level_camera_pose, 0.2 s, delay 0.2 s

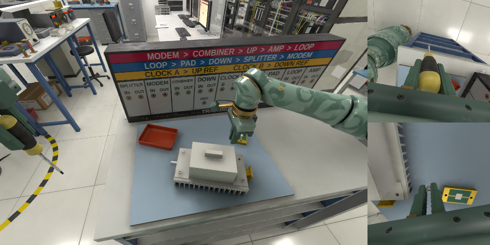R 177 412 340, 0 100 -2, -4 2 100, 9. L -327 228 193, 0 100 0, -16 0 99, 29. Base. Head -7 44. Camera 492, 0 70 72, 100 0 0
R544603335500600498496502600009 L418557298500600500484500599029 B500500500 E500500

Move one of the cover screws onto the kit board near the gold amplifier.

R543614343500600499496501600000 L418557298500600500484500599000
